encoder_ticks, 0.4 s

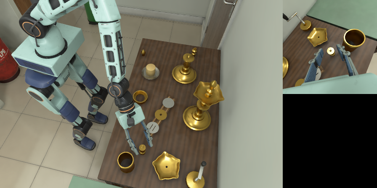R joints -6 50 -30 114 -13 -15 47, 574 -253 74, 48 -40 -78, -65 -76 -1, 56. Torso joints 405. Base. Camera 676 -526 932, -19 51 -84, 94 34 -1
1976,2620,1703,3349,1903,1881,2580,56,405,0,0,2048

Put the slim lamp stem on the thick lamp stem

1975,2650,1702,3339,1906,1863,2591,56,405,0,0,2048
